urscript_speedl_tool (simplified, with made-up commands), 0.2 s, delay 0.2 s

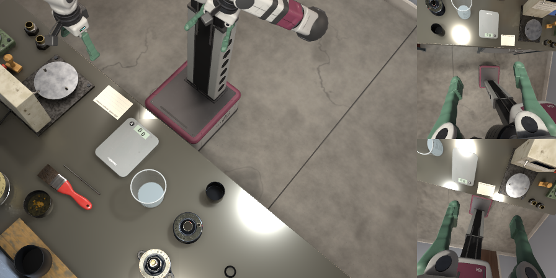R -304 995 684, 0 100 0, -76 0 65, 100. L 46 969 703, -34 93 -15, -88 -26 40, 100. Camera 2321, 5 92 38, 100 -5 0

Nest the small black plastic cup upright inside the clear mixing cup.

right: speedl(in_tool([0.007, -0.004, 0.003, -0.01, -0.01, 0.00]), a=5)
right: rq_move(0)
left: speedl(in_tool([0.235, -0.083, 0.211, 0.01, 0.49, -0.19]), a=5)
left: rq_move(0)
